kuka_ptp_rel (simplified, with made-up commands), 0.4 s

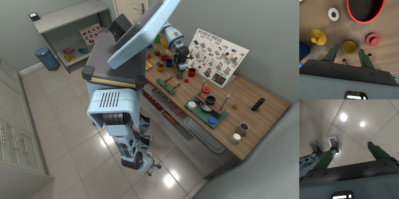R joints 19 23 -73 40 25 -20 52, 118 -301 393, 0 0 -100, -2 -100 0, 110. L joints 116 63 -123 120 -99 67 68, 384 313 895, 0 0 -100, 17 -98 0, 63. Torso joints 475. Base. Camera 221 -555 1716, -8 60 -80, 100 2 -8

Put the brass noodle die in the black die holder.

R: PTP_REL {A1 0.01, A2 -0.06, A3 -0.05, A4 -0.14, A5 0.07, A6 0.06, A7 -0.04}
L: PTP_REL {A1 -2.34, A2 -0.69, A3 -0.01, A4 -1.25, A5 -1.25, A6 -1.52, A7 0.05}
